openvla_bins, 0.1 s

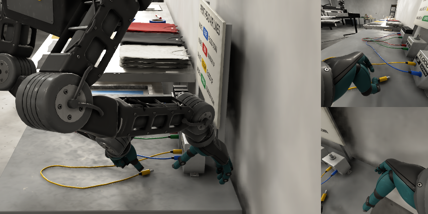R 94 151 1315, -36 66 66, 93 19 32, 96, tips 15 -12 123, 21 106 124, 4 106 125, -13 107 122. L -69 166 1485, 45 70 56, 55 27 -79, 10, tips 17 -29 106, 17 -65 108, 6 -44 74, -10 -40 66. Base. Camera 666, 2 -95 -32

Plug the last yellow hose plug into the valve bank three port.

128 128 128 128 128 128 255 128 128 128 128 128 128 128 128 128 128 128 128 128 129 127 128 127 128 28 128 128 128 128 128 128 128 128 128 128 128 128 128 128 128
